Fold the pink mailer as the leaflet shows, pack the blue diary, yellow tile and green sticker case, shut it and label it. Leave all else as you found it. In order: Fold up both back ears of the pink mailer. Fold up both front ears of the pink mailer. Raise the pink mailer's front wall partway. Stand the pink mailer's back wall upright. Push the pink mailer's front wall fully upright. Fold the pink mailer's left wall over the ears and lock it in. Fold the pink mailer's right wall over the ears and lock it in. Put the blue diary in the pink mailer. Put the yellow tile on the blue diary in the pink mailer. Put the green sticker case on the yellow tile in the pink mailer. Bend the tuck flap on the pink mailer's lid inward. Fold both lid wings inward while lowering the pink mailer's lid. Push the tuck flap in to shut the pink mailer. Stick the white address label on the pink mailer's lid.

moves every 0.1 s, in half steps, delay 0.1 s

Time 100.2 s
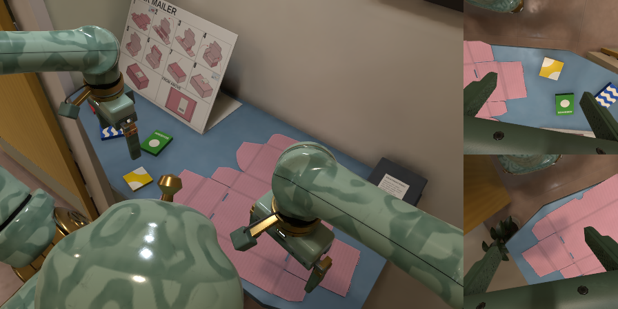C548 R522640319500600500432500574110e566578263 L441640387500600501433500574110e388569342

hold
R500494498 L498494498
R498482498e488472492 L498482498e498482498
R498466498e478450487 L498466498e496466500
R496452498502500498500e478444485 L496454496e496458500
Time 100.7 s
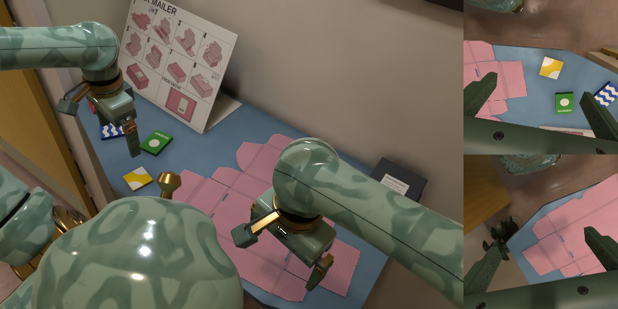C548 R522637319500600500432500574110e565576262 L441637388500600501433500574110e388568341

R498450498e480448485 L498450498500500498500e496456498
R500454500e484452489 L500454500e498456500
R500456500e486454492 L502456500e498456502
R500458500e488456492 L500458500e498458504
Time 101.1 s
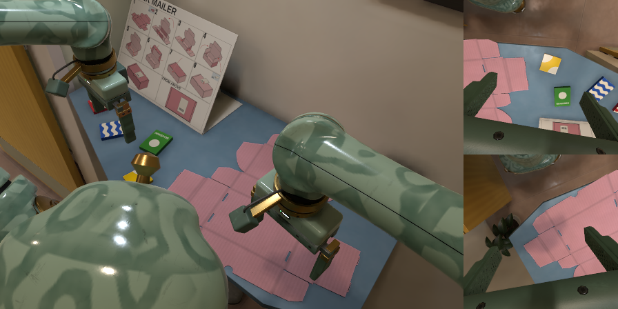C548 R522626319501600500432500574110e561564259 L441627387501600500433500574110e387558341

R500458500e490458494 L500458500e498460504
R500462500e492462496 L500462500e498462506
R502464500e492462496 L500464500e498462506
R502466500e492462496 L502466500e498462508
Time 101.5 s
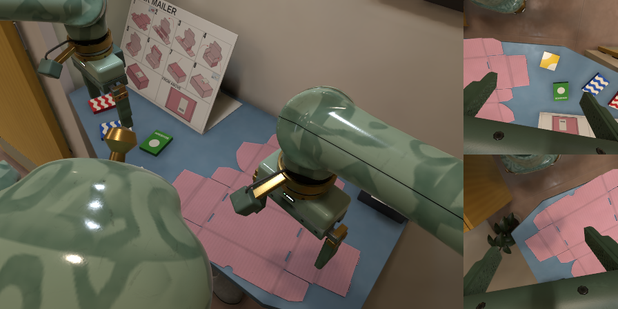C548 R522617319501600500432500574110e558554257 L441618387501600501433500574110e387549342

R500478500500500502500e496470500 L502478500500500502500e500470512
hold
R502500500
R502500500
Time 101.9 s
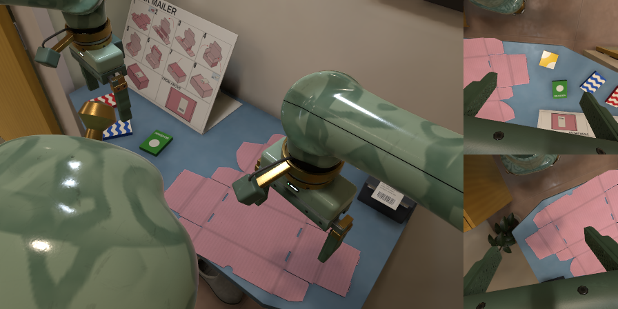C548 R522614319500600500432500574110e558549257 L441614388500600500433500574110e386543344

hold
hold
hold
L498502500
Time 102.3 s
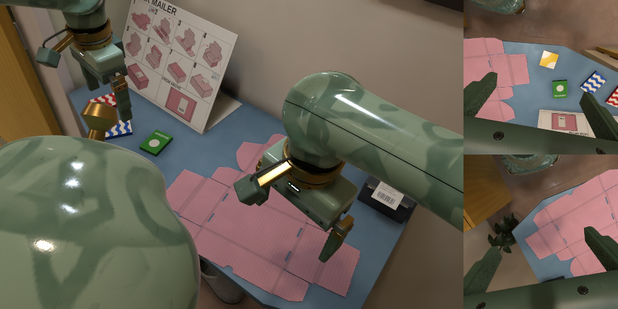C548 R522613319500600500432500574110e558549257 L441614387500600500433500574110e386543344

L496510500496498496500
L492518500492494494500e480524513
L488528500490492494500e473536521
L486540498486490492500e469546525
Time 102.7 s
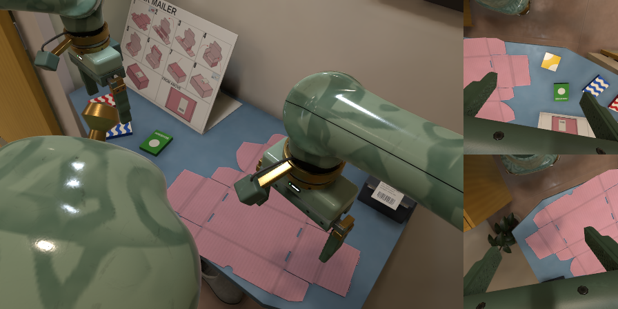C548 R522613319500600500432500574110e558549257 L440617388503600497431505572110e384546345

L490552496484490491500e465558531
L494562492480490491500e467570537
L503572484476492489500e471580541
L513580476474494489500e476592545
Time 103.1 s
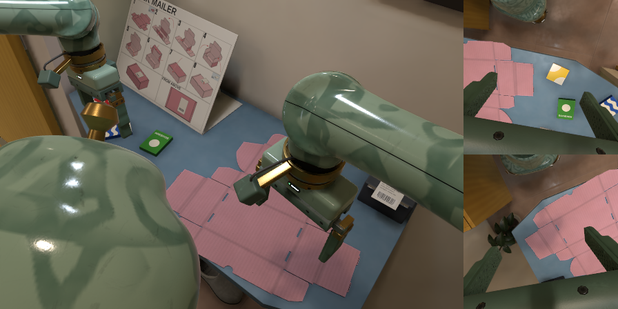C548 R522613319500600500432500574110e558549257 L439630386511598483426520565110e377559352

L525582469474496491500e486600550
L541580465474498493500e500606552
L559570472478498495500e514612554
L577556481484496495500e536608557
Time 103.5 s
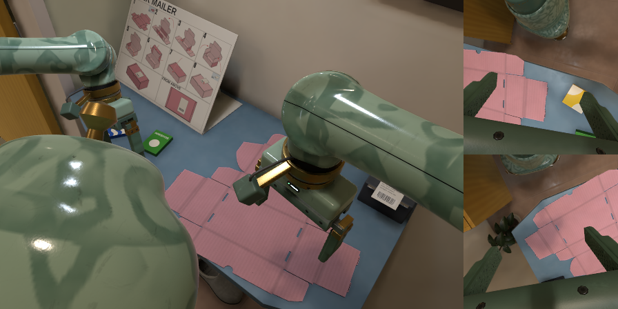C548 R522613319500600500432500574110e558549257 L446649380518592464427537557110e374581363

L593542483490496498500
L603534479492498500500e572590556
L611526474496502502500e588580553
L615516470502504504500e604560549
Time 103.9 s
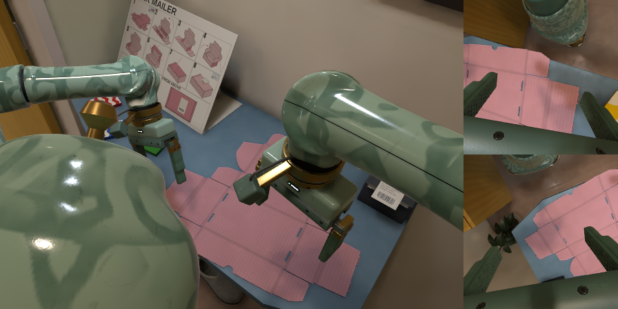C548 R522613319500600500432500574110e558548257 L468658376520588457426542553110e385603376

L613508466508506506500e615538544
L611498464512508506500e617524536
L605490461516506505500e615510526
L597484461520506505500e616498516
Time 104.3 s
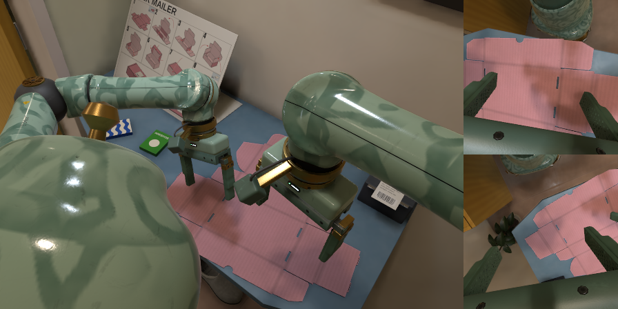C548 R522613319500600500432500574110e557549257 L493659369512592462427534559110e410614386

L587482463522506505500e606484509
L577480465522504503500
L567480468522504503500
L555480474522504501500
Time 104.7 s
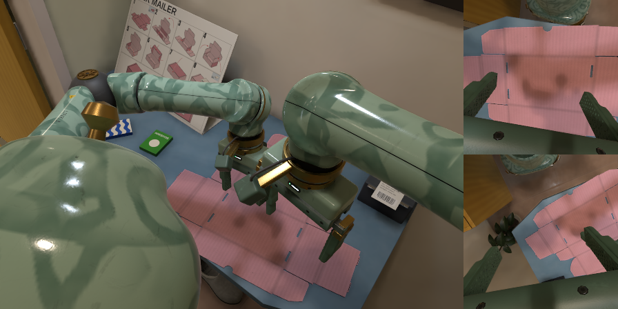C548 R522613319500600500432500574110e557549257 L512655361507597477428521567110e435611389

L545480477520502499500
L535484481516502499500
L524488487510500498500
L514492492506500498500
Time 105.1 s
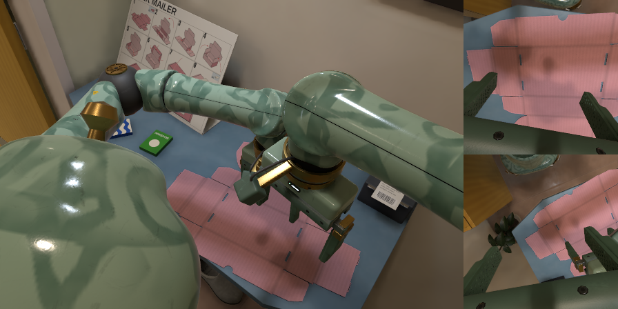C548 R522613319500600500432500574110e557549257 L521652357506599491429511570110e450606387

hold
hold
hold
hold
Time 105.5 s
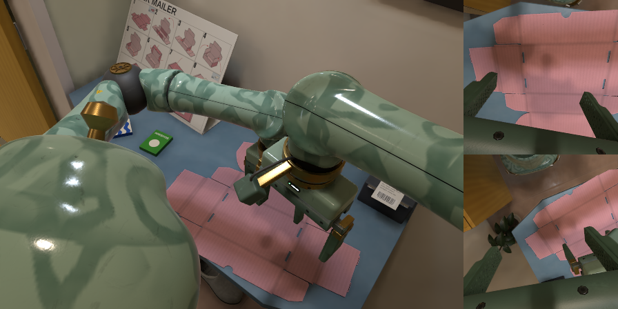C548 R522613319500600500432500574110e558549257 L523651356507600493429510570110e452605386

R534522489500500500493 L496498500502500500460
R569546478502498502487 L494496502
R583556473504498504500 L498498502
R583554473504498502493
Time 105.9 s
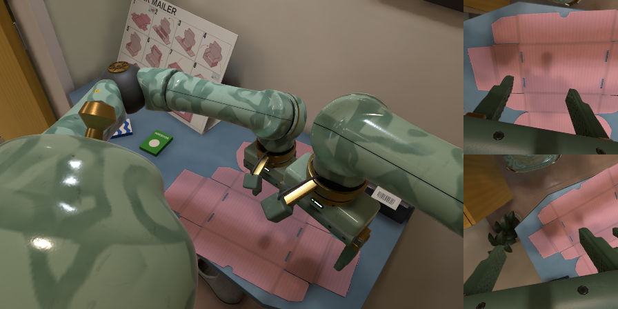C548 R532620316499600501432498573097e563552253 L522651356507600494429509570070e451605386

R579552475502498502500
R579554477502498502493 L496498500
R579556477504498502500
R581554475504498502494
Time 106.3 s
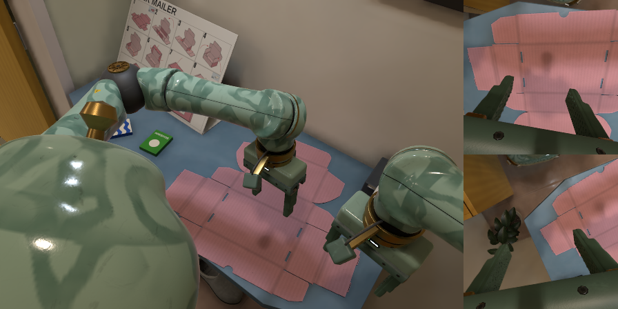C548 R550633311496600503431495572083e576564244 L522651357507600494429509570070e451605386

R581552475504498502500
R579552477504498500493
R579554477502498500500
R575550478502498502500
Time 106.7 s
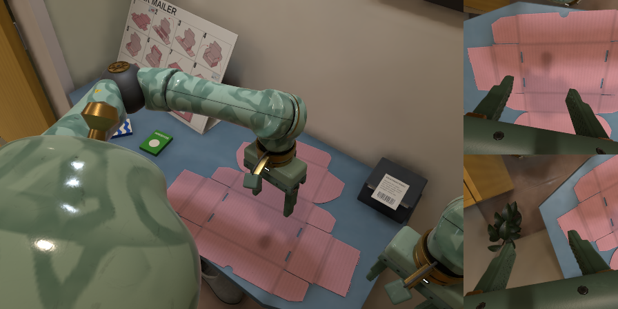C548 R570647304494600506430492571070e585578231 L522651357507600494429509570070e451605386

R545530485
hold
hold
R498498502
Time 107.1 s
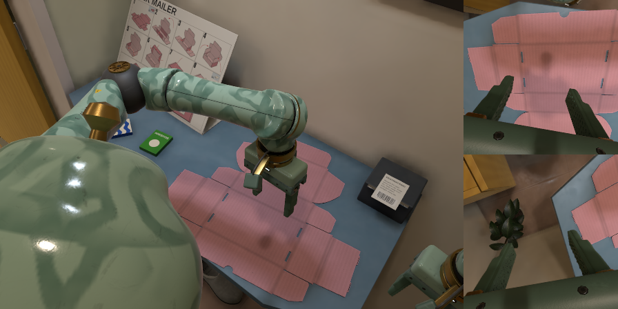C548 R576651302493600506429491570070e586582228 L522651357507600494429509570070e451605386

B500500501
B500504510
B500511527
B499518543
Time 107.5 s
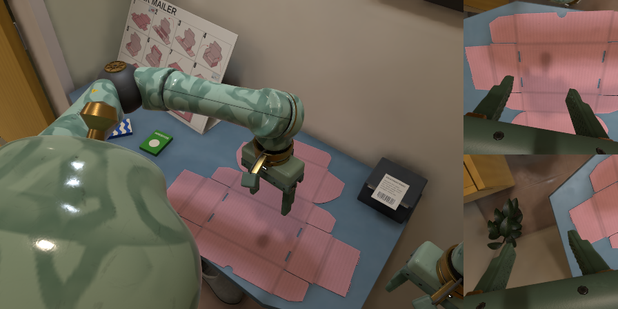C548 R575651306493600506428490569070e586582231 L519651358507600494428509569070e449605387

B499523554
B499524558
B499523555
B499519546
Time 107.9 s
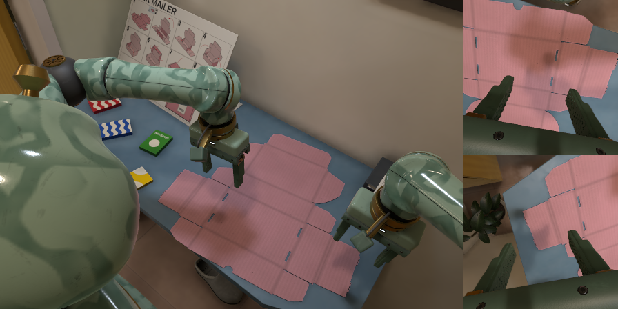C548 R557651332492600505417491556070e582582257 L493651375508600495417510556070e422605390

B500512531
B500505513
L506498496500500502500
hold
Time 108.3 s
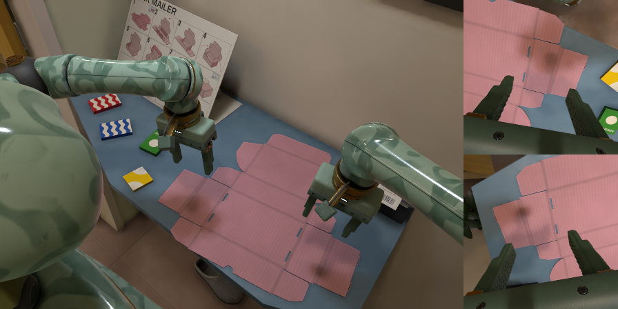C548 R548651343492600504413491549070e577582274 L481651380509600495413510549070e405605390

hold
hold
R498498500 L498500500
hold
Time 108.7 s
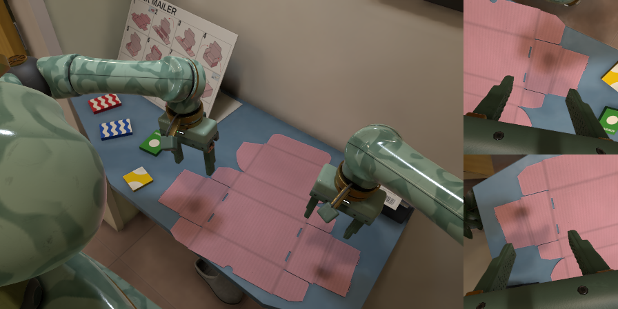C548 R548651342492600504413491549070e577582273 L481651380508600495413509549070e406604390

hold
hold
hold
R511532524 L515530523
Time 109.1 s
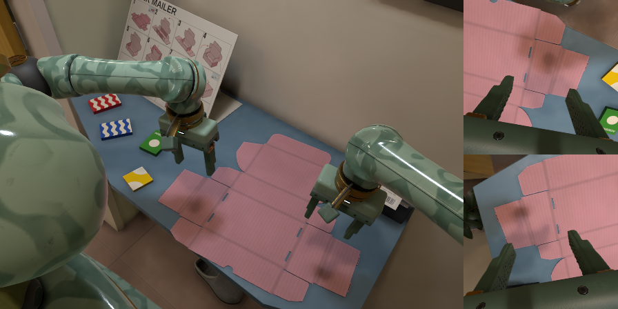C548 R548651342492600504413491549070e577582273 L482651380508600495413509549070e406604390

R522564551 L530562547
R524576561 L536574557
R524576561502500500500 L536574559
R524572557 L536572555
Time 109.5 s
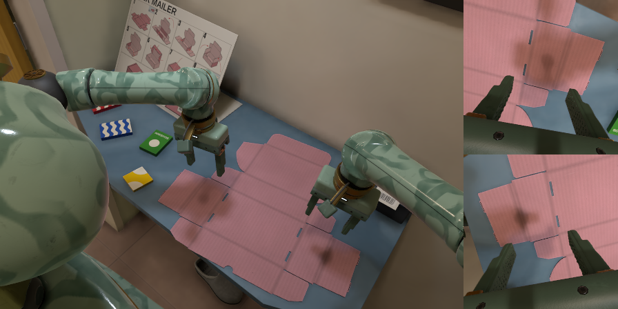C548 R553665352491600503414491549070e575589281 L488664390507600495413509549070e410612389

R524574557 L536572553
R526576561 L536574557
R524574559 L534572555
R515556535504500498500 L521554533
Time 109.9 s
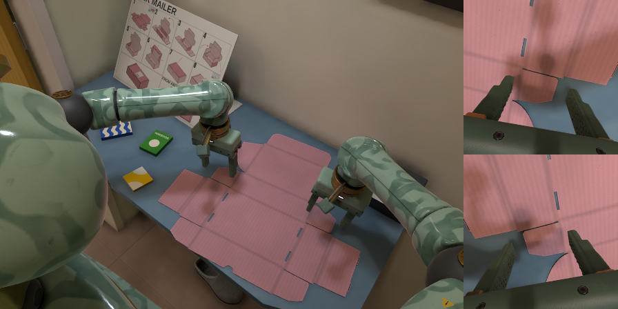C548 R558681365491600503414491549070e569602293 L496680402507600494413509549070e421621385

R504538510 L506536510
R498526500 L500526498502498496500
R498524500 L500524498
R500514500 L498516502
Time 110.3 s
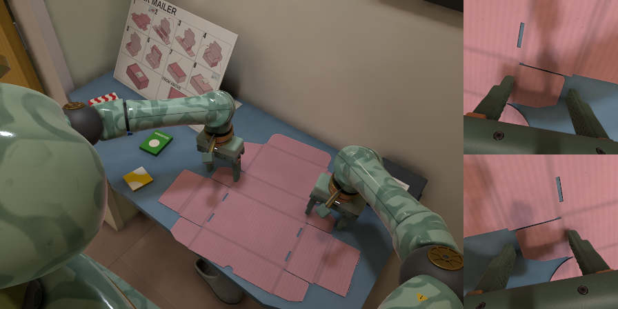C548 R559690368492600505413490549070e564610297 L497688405509600495413510549070e425626382

R500504500500500500500
hold
hold
R490504506 L510506492500502500500
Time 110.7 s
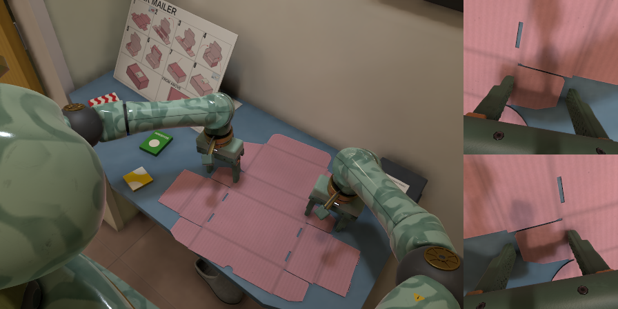C548 R559691368492600505413491549070e564611297 L497689405508600496413509549069e425626382

R480504509500502502500 L520506487
R480504509 L520504487
R490500506 L514500490
R492494504 L510494494496502496500
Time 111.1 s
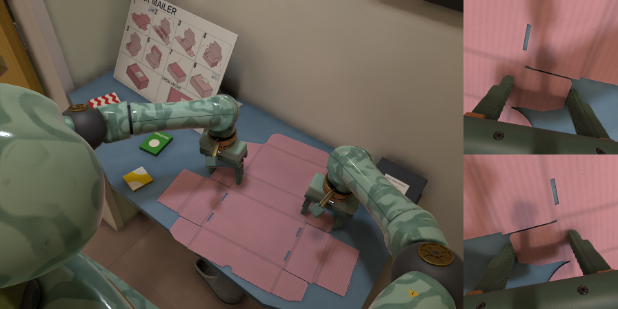C548 R557691369493600504414492550071e563611299 L499689404507600497413507549071e428626382

R492486502 L508486494
R488474504 L508474492
R486466506e502476502 L512466488
R480464509 L518464487
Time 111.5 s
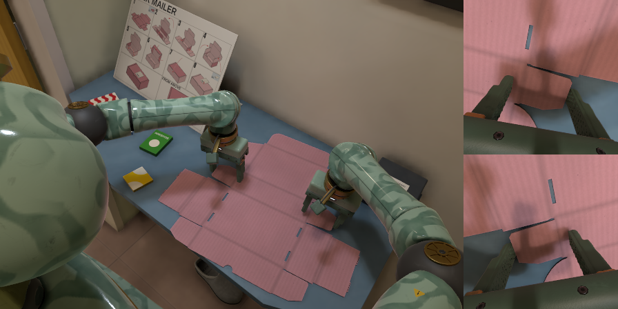C548 R557687369493600504414492550072e564609298 L500685404507600496414508550071e427625382

R476466511502500502484 L523464485498502498484
R474470511 L525468483
R465474517502500506480 L531474477496502494482
R477480515502500506500 L522480489496500496500
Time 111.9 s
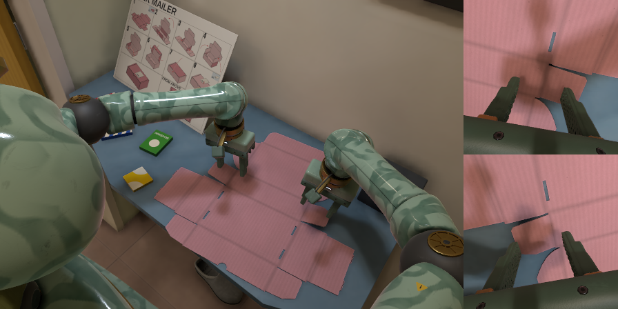C548 R553680370493600504414492550042e563604299 L504678401507600496414508550042e430621382

R475480515506500508490 L524478487496500494490
R470488513508500510500 L529488481494500488500
R467498517510500514490 L533498479491500484490
R467512519509500518500 L531512481491498482500
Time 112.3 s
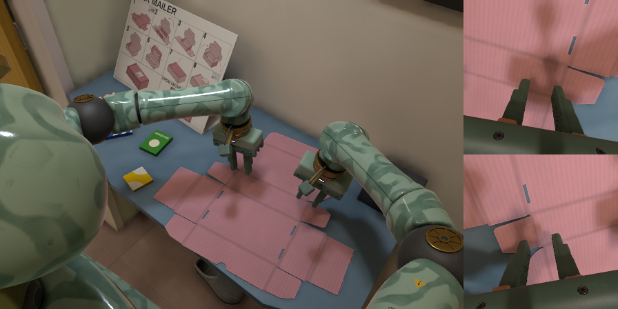C548 R547677374486599508415484549020e562603300 L510675398514599492415516550020e432620382

R469522517511500520500 L527522483489498482500
R476530513511500518500 L523530485489500482500
R480536511511500518500 L523536485489500480500
R484536509511500518500 L516536491491500482500
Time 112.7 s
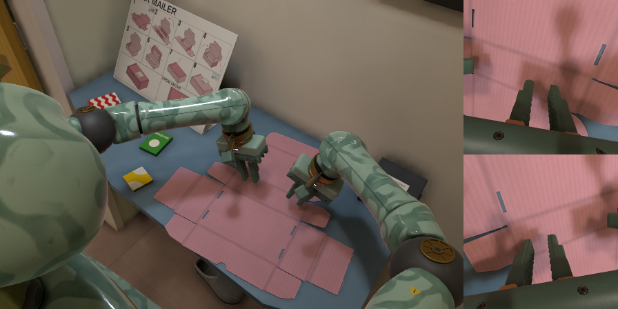C548 R541683378472595516418468548020e562610300 L516681394528595484418532547020e432626380

R492530506510500514500 L508530496493500484500
R496518502506500508500 L502518496
R498502498502500502500 L498502498
R504480494496500494500 L494480502504500506500
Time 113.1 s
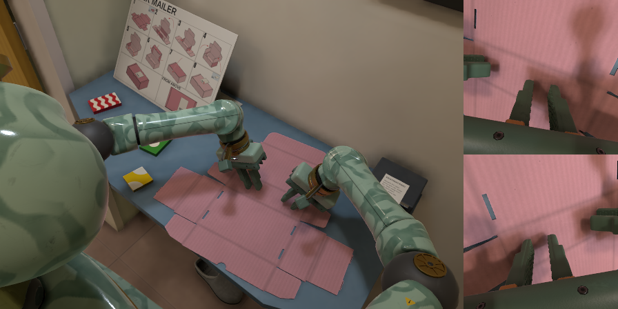C548 R539688379463591521422458546020e562617298 L518686393536591479422542546020e430632378

R508462492492500486500 L492460504508500512500
R506446496491500482500e500444512 L494446504509500516500
R502440492489500482510e498440514 L492440500509500518510
R515442470490500486500e516446489 L466440499507500516500
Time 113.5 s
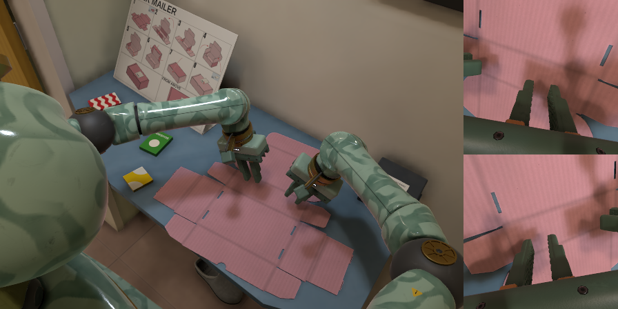C548 R541679378473595516418469548025e562610299 L516677394527595485418532548020e431627380

R532452443494500490510e539454457 L436450500506500512512
R538472427494500492500 L418472499506500508500
R541496419494500494510 L410496497504500508510
R541510419494500494500 L408510497504502510500
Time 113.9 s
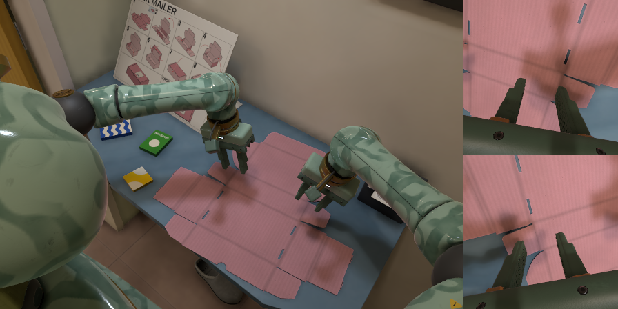C548 R548671366482598512416478549050e569599292 L502669394520598490415522549050e422620385

R543516419494498492510 L408516497504502510510
R545522419494498492500 L408524499504500508500
R543528423494500494510 L410530501504500508510
R542540429494500492500 L416538503504500510500
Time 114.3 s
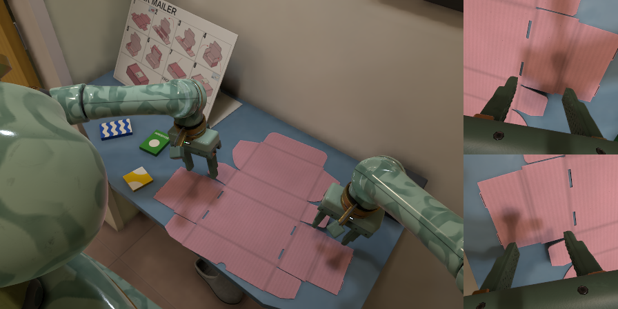C548 R557675348487599508414485549070e577599278 L482673393514599493414515549070e405620387

R542544439494500492500 L424542505504500510500
R525526463 L454528504
R508508486
hold
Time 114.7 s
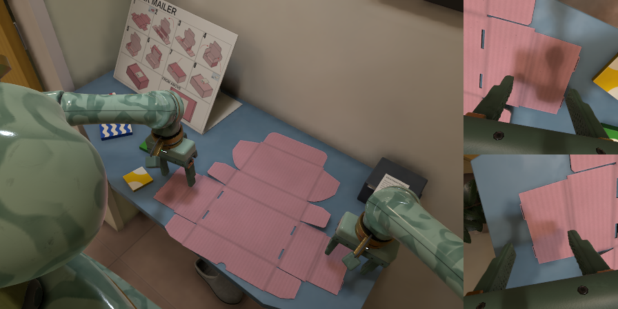C548 R564682337491599505414490550070e581601268 L469680394509600495414510550070e393622386

hold
R489498542 L536500515
R479498585500502500500 L571500532500502500500
R477500601 L583500539
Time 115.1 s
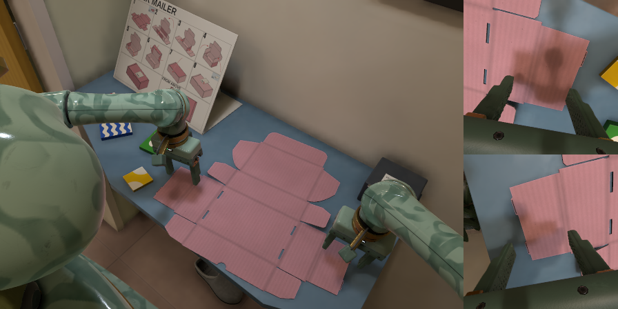C548 R562682347491600505414490550070e578602277 L477680398508600495414510550070e401623386

R475502599e451506592 L583502539
R475508589500502498500 L573510532
R479520577 L563520526
R486534548 L540532515502502498500
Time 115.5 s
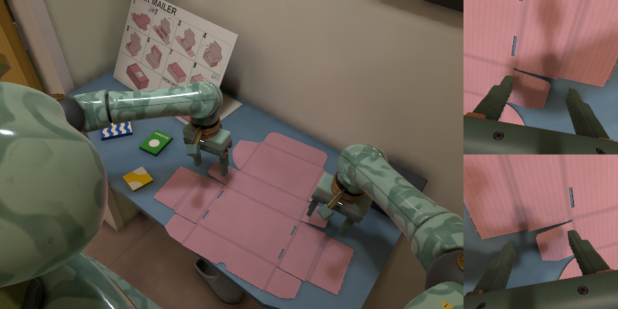C548 R558684365492600504414491551070e569604292 L491682405508600495414509550070e416623385

R491538518 L518538503
R486520508 L514520492
R480498509 L516498487
R484482509 L516482489
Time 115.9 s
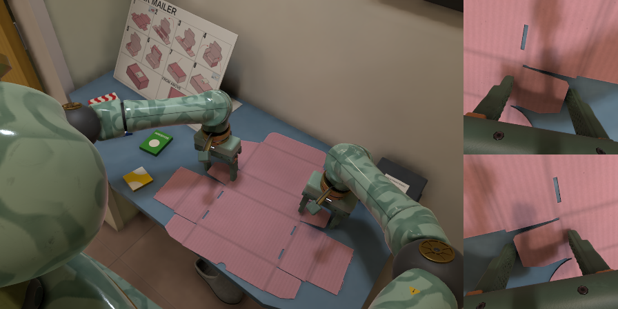C548 R555689369492600504415491551070e563609299 L496687405508600495415510551070e424626383

R488474506 L512472492
R482470507 L516468489
R478470509502500502484 L520470487498500500484
R478472511 L520472487
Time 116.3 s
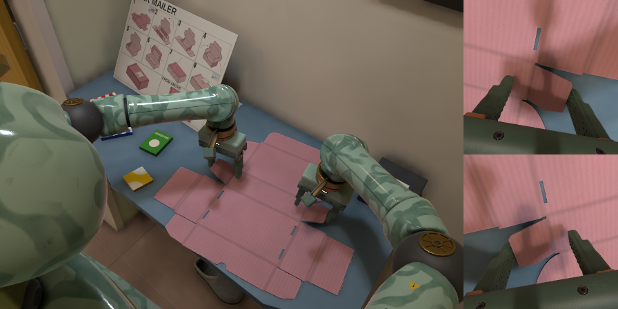C548 R552684371493600504414491551071e562607300 L499682404508600496414509551070e426624383

R480476511500500502477 L521476485498500498483
R482480511502500502500 L518480489498500496500
R478482511504500506490 L520484487496500494490
R474490513506500510500 L525490483494500490500
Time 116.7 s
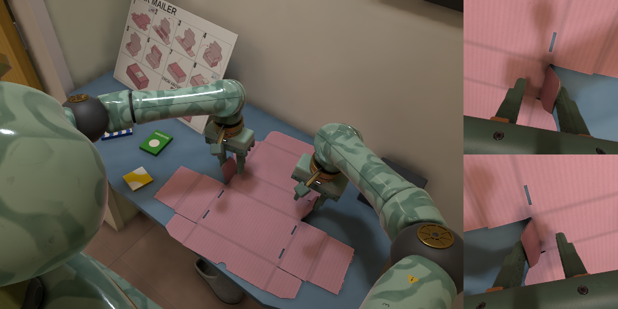C548 R547678374490599506415488551030e561604302 L504677401510599494415512551030e429621383

R471498517510500514490 L529496481492500486490
R469508517511500518500 L529508481491500482500
R471516515511500518500 L527516483489500482500
R473526515511500518500 L525526483489500482500
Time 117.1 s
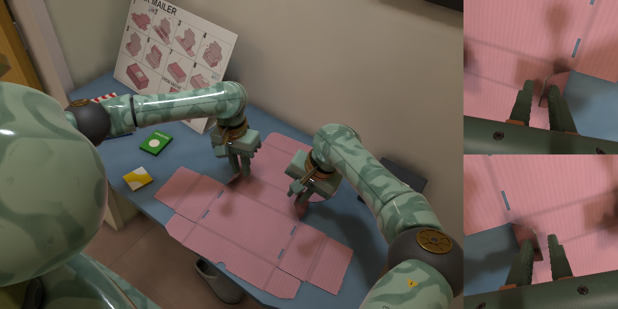C548 R541680377479597512417476550021e561606302 L510678397521597488417524550020e430623382

R477532515511500518500 L523532485489500480500
R484534509511500518500 L516536491489500482500
R490530506511500516500 L508532494491498484500
R496518502 L504518496
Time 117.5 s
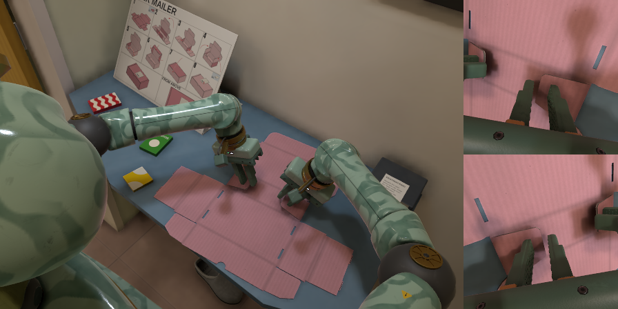C548 R537687380466592520421461547020e560615300 L514685395534592479421539547020e429630379

R500502500 L498502500
R504484496496500494500e504476502 L494484502504500506500
R508464494492500488500 L492466504508500514500
R504446494489500484500 L494448502509502516500
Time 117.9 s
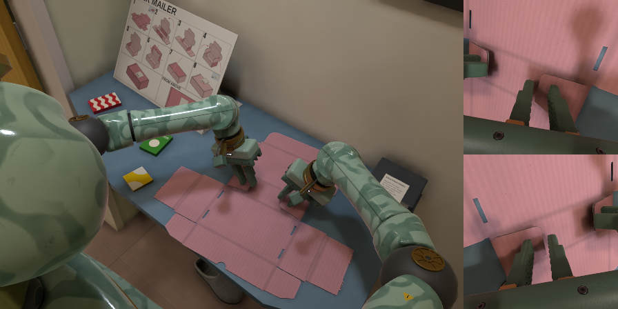C548 R537685380467592520421461547021e561615300 L514684395533592481421538547020e427631379

R500440492489500482510 L492438500509502518510
R513442470491500484500 L466438501509500516500
R530450443492500490510 L438448500508500510509
R538472425494500492500 L418472499504500508500
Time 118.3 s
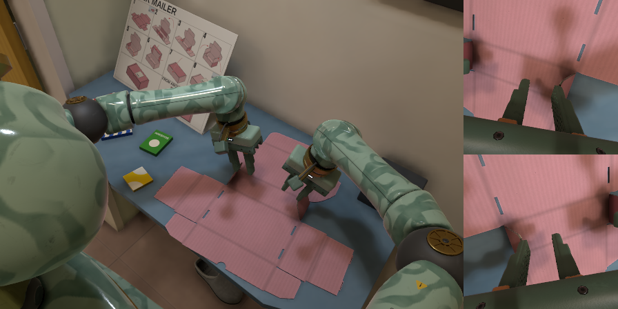C548 R540673376479597513417475550041e562604300 L508671395522597487417525550040e428622383

R541496417494500492510 L408496499504500508510
R543510415494500494500 L406510499504500508500
R541516419494500494510e536488439 L408516499504502510510
R543522421494500492500 L410522499504502510500
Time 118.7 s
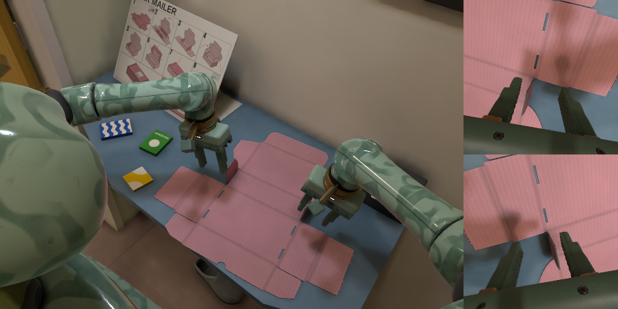C548 R549672358484598510416482551061e573599286 L489670395516598491416519550060e411620387

R545528423494500492510 L412530501504500508510
R542538427494500494500 L416538505504500508500
R540544435494500494500 L424542507504500508500
R525528463496500496500 L454528504502500506500
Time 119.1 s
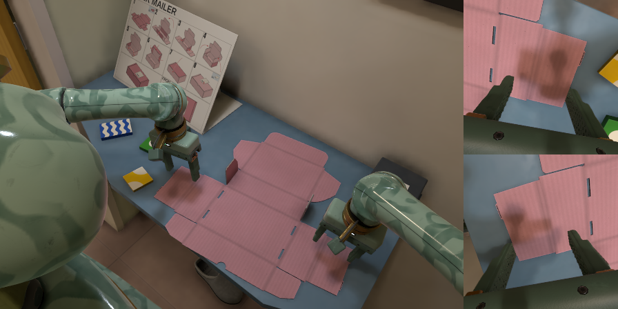C548 R559680342490599506415488551070e579599273 L470677396510599494415512551070e395622386

L484510501
hold
R500500500
R500504498 L500502498
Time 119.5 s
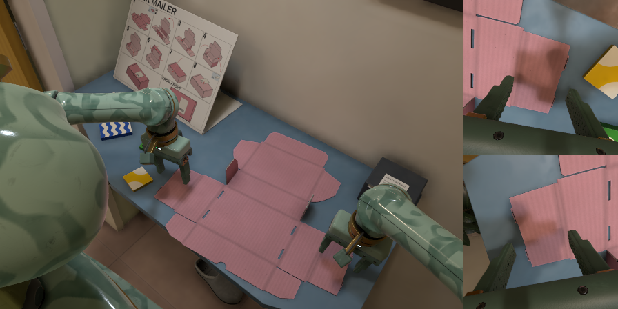C548 R561682339491600505415490551070e580601270 L466680396508600495415510551070e390623385

R498528500 L502526500
R496552502500500498500 L506552500
R496546502 L506546498502502500500
R496526504 L506526496
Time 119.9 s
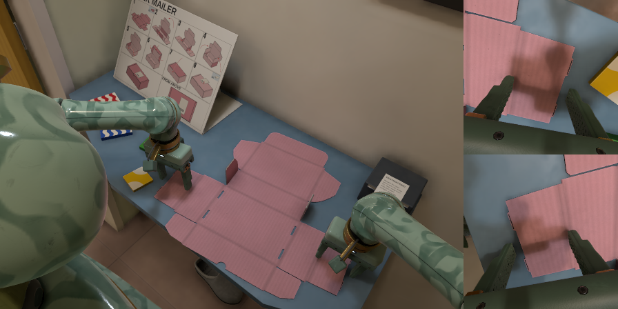C548 R561690339492600505415491551070e580604272 L467688396508600495415510551070e392626385

R488510506 L510510492
R480510509 L516506489
R480508511 L516504489
R482504509502500506500 L510498494
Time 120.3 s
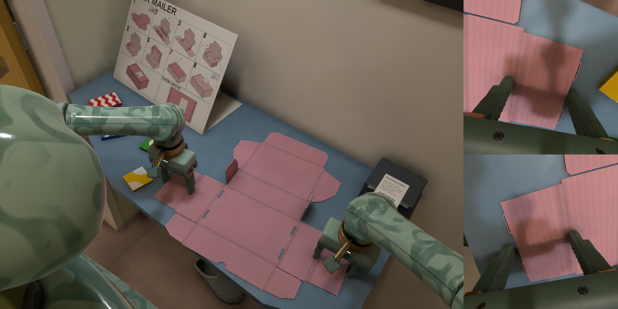C548 R560691340495600504414494551072e579605274 L469689395507600497415507552071e394627384

R488496506 L504492498
R490486506 L502482498
R490472504 L506470494496500496500
R488464504504500506500 L508464492
